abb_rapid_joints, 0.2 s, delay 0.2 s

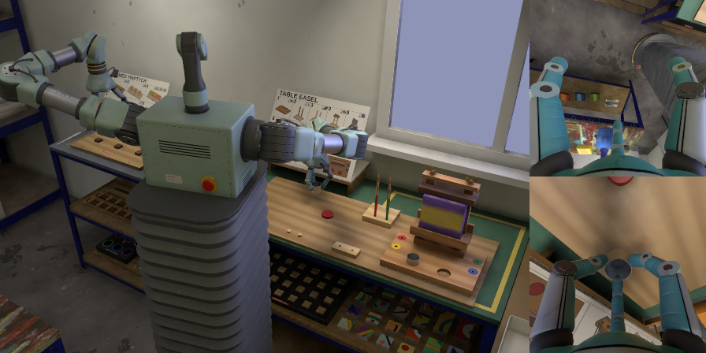R joints 66 29 -84 71 -136 93 99, 569 -204 79, 0 0 -100, -10 99 0, 34, tips 0 -25 146, 22 13 146, -21 12 146. L joints 38 113 -19 126 -102 117 -75, 243 461 440, 0 0 -100, 48 -88 0, 142, tips 0 82 147, 71 -41 147, -71 -41 147. Torso joints 469. Base. Camera -1136 -600 1131, 81 29 -50, 32 -95 -3
T_ROB_R: MoveAbsJ [66.5,29.2,-84.3,71.3,-135.6,92.7,99.5], vmax, fine, tool0;
T_ROB_R: g_MoveTo 34.2;
T_ROB_R: Set_thumb [0.0,-25.0,146.1];
T_ROB_R: Set_index [22.4,13.4,146.0];
T_ROB_R: Set_middle [-21.2,11.8,146.1];
T_ROB_L: MoveAbsJ [38.1,113.2,-19.3,126.0,-102.1,117.0,-74.9], vmax, fine, tool0;
T_ROB_L: g_MoveTo 142.1;
T_ROB_L: Set_thumb [0.0,82.0,146.6];
T_ROB_L: Set_index [71.1,-41.0,146.5];
T_ROB_L: Set_middle [-71.1,-41.0,146.6];
Set_torso [469.3];
Set_base [0.0,0.0,0.0];

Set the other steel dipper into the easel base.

T_ROB_R: MoveAbsJ [67.0,29.4,-84.4,71.8,-135.4,93.2,99.4], vmax, fine, tool0;
T_ROB_R: g_MoveTo 19.3;
T_ROB_R: Set_thumb [0.0,-14.0,142.1];
T_ROB_R: Set_index [9.4,4.4,140.0];
T_ROB_R: Set_middle [-7.2,3.8,140.1];
